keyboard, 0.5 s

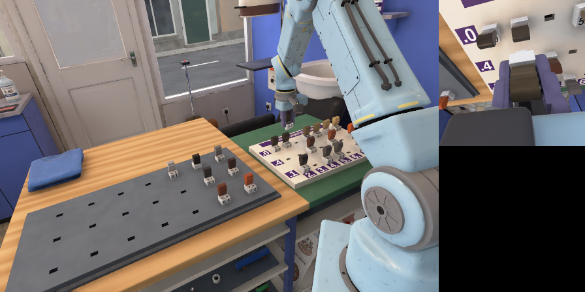R 188 375 807, -1 100 0, 91 1 41, 25. Base. Camera 495, -5 48 88, 99 10 0

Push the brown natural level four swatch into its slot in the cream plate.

> d36 f6 w22 x25
